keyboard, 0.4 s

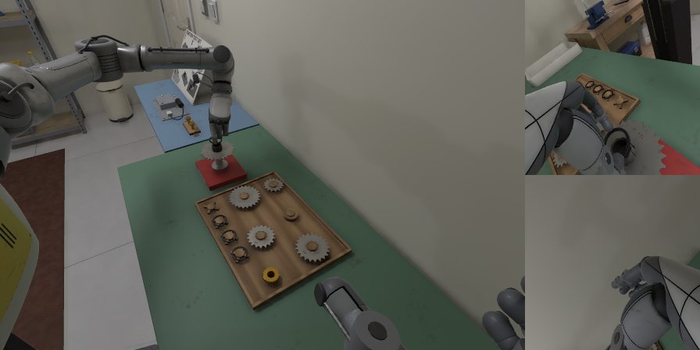R 93 146 70, -11 3 99, 95 31 10, 104, tips 9 -10 133, 25 112 135, 7 113 135, -11 113 131. L -171 511 800, -14 99 -3, -9 2 100, 21, tips 15 -24 122, 17 -74 124, 7 -48 72, -11 -45 64. Base. Camera 654, -2 64 77, 100 3 0

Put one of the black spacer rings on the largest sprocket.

L> a1 f8 l10 x15
